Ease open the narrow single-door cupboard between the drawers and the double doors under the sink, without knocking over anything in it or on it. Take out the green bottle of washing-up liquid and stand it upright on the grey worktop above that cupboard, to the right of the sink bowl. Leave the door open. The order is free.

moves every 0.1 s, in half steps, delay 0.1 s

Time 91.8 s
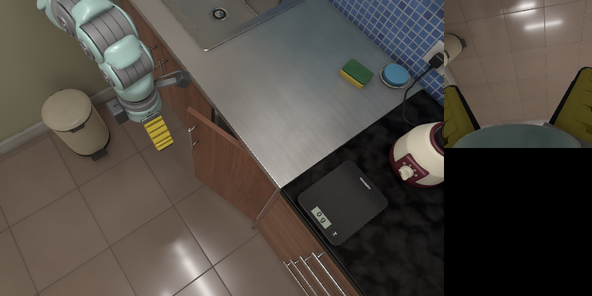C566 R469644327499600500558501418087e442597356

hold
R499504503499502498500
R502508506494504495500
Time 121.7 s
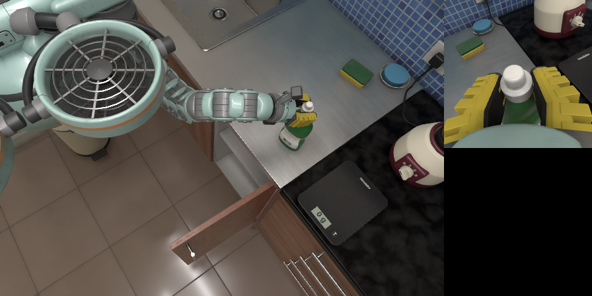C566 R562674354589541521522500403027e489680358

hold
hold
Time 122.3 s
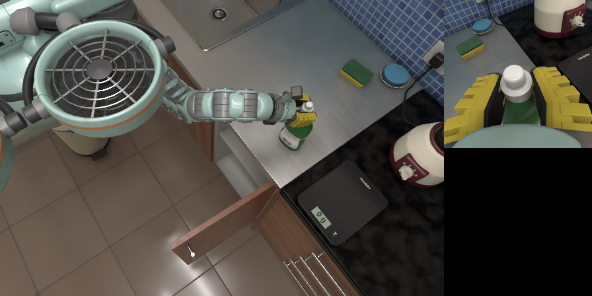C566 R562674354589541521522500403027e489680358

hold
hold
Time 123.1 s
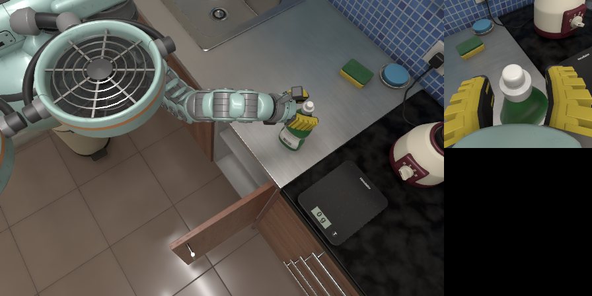C566 R562674354589541521522500403054e489680358

R471498493
R453496488
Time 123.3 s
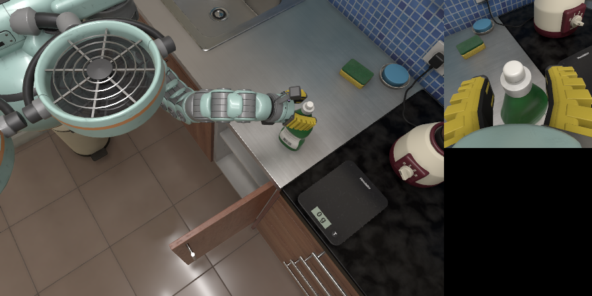C566 R559674354589541520522500402054e487681357

R439492486
R434488485
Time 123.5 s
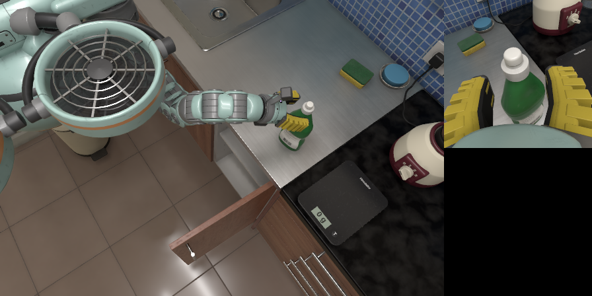C566 R553673352589540520522500402054e482682355

R437484485
R450484488
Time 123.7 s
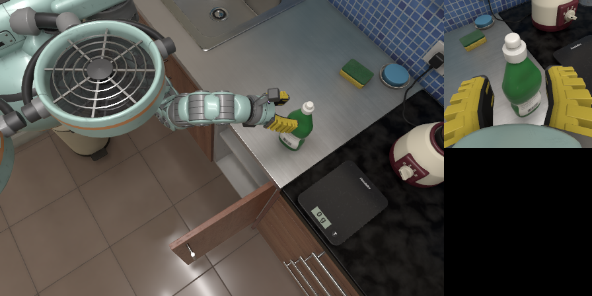C566 R546671350589540520522500402054e477683352

R466486492
R482492498
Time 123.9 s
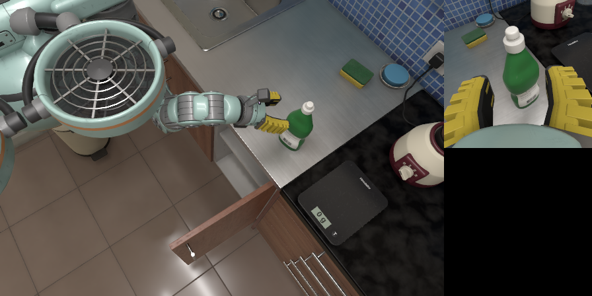C566 R541670349589541520522500402054e474682351

R494496499
hold
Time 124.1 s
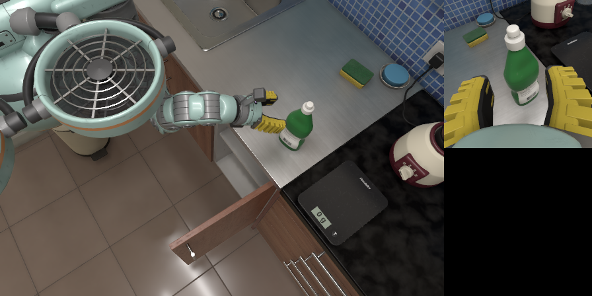C566 R541670349589541520522500403054e474682350

hold
R500500500
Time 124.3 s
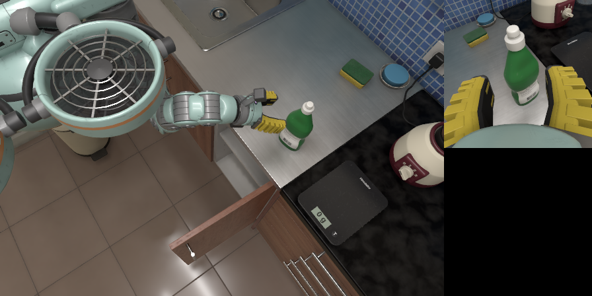C566 R541669349589541521522500403054e474681350

hold
hold
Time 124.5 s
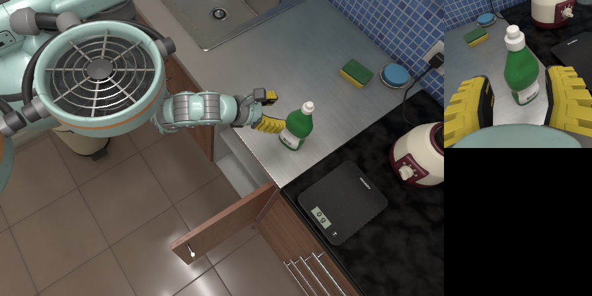C566 R541669349589541521522500403054e474681350

hold
hold
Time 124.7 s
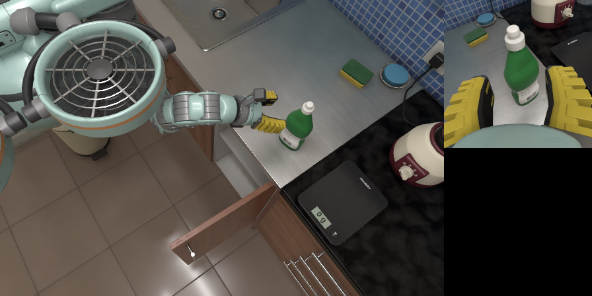C566 R541669349589541521522500403054e474681350

hold
hold
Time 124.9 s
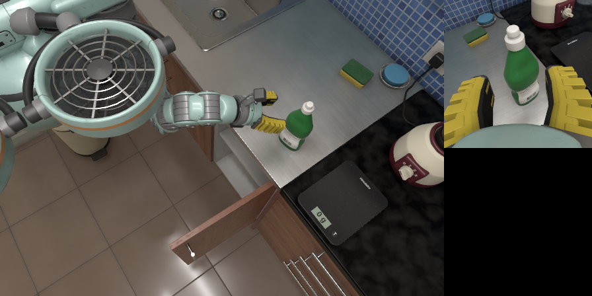C566 R541669349589541521522500403054e474681350

done
